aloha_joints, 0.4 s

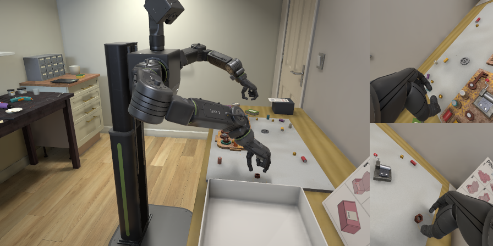R joints 93 77 -115 123 42 -51 68, 472 -315 870, 1 0 -100, 100 -5 0, 19, tips 13 17 105, 13 61 105, 5 36 62, -8 34 55, -18 33 50. L joints 114 75 -123 124 62 -52 50, 481 281 949, 0 0 -100, -99 17 0, 6, tips 15 -26 90, 15 -53 91, 5 -36 62, -9 -34 55, -19 -34 49. Torso joints 693. Base. Camera 348 -1101 1314, -15 93 -35, 99 16 0
[1.997, 1.314, -2.140, 2.167, 1.088, -0.901, 0.866, 0.08, 0.015, -0.026, 0.090, 0.015, -0.053, 0.091, 0.005, -0.036, 0.062, -0.009, -0.034, 0.055, -0.019, -0.034, 0.049, 1.627, 1.349, -2.007, 2.138, 0.733, -0.893, 1.191, 0.23, 0.013, 0.017, 0.105, 0.013, 0.061, 0.105, 0.005, 0.036, 0.062, -0.008, 0.034, 0.055, -0.018, 0.033, 0.050, 0.693, 0.000, 0.000, 0.000]

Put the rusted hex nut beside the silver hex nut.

[1.997, 1.313, -2.140, 2.167, 1.088, -0.901, 0.866, 0.07, 0.015, -0.026, 0.090, 0.015, -0.053, 0.091, 0.005, -0.036, 0.062, -0.009, -0.034, 0.056, -0.018, -0.034, 0.048, 1.615, 1.330, -2.008, 2.131, 0.725, -0.888, 1.204, 0.23, 0.012, 0.018, 0.105, 0.013, 0.061, 0.105, 0.005, 0.036, 0.062, -0.008, 0.034, 0.055, -0.017, 0.033, 0.050, 0.693, 0.000, 0.000, 0.000]
